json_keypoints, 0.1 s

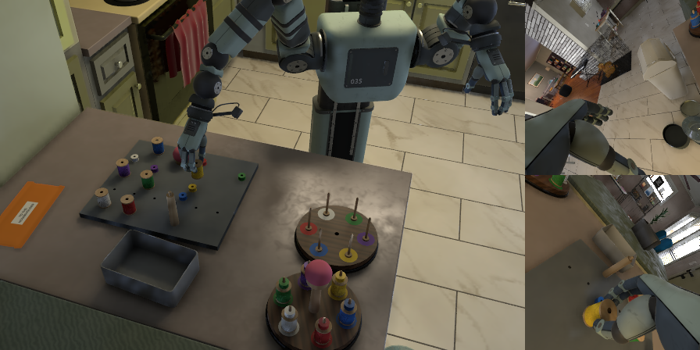R 394 -508 94, 0 0 -100, 85 -53 1, 26, tips 13 20 104, 19 58 105, 5 58 105, -8 34 51. L 446 167 281, 0 0 -100, -96 -29 0, 81, tips 13 10 103, 18 -89 104, 3 -89 105, -11 -90 102. Base. Camera 1383 -436 910, -75 7 -66, 9 100 0
{"right": {"points": [393.2, -508.2, 214.0, 374.5, -496.4, 93.8, 413.1, -520.5, 94.1], "thumb": [12.9, 19.9, 104.2], "index": [19.5, 57.9, 104.9], "middle": [5.4, 58.2, 104.8], "ring": [-8.2, 33.9, 50.9]}, "left": {"points": [445.7, 167.3, 400.6, 397.7, 152.3, 280.6, 493.9, 181.7, 280.6], "thumb": [12.6, 10.3, 103.3], "index": [17.7, -89.0, 104.3], "middle": [3.4, -89.5, 105.3], "ring": [-10.6, -90.1, 102.1]}, "base": [0.0, 0.0, 0.000]}

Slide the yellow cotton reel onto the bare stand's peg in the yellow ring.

{"right": {"points": [425.2, -470.2, 230.3, 411.9, -462.5, 110.3, 439.2, -477.1, 110.3], "thumb": [13.0, 28.5, 102.7], "index": [19.0, 54.5, 104.1], "middle": [5.3, 53.7, 103.3], "ring": [-8.2, 33.9, 48.9]}, "left": {"points": [446.3, 167.6, 400.3, 398.2, 152.6, 280.4, 494.4, 182.0, 280.3]}, "base": [0.1, 0.0, 0.000]}
